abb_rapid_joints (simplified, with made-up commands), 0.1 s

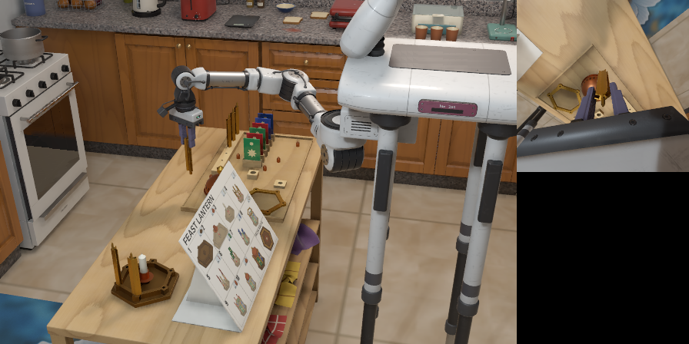R joints 61 101 -80 92 -79 99 -32, 760 -128 224, 0 0 -100, 90 -43 1, 26. Torso joints 669. Base. Camera 62 1663 1181, 22 -84 -49, -97 -24 -2
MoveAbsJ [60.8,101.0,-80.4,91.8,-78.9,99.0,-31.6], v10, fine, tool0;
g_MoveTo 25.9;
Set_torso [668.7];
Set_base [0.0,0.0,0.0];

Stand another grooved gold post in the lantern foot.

MoveAbsJ [55.2,101.1,-80.3,92.7,-78.5,99.1,-36.6], v400, fine, tool0;
g_MoveTo 0.4;
Set_base [0.1,0.1,0.0];
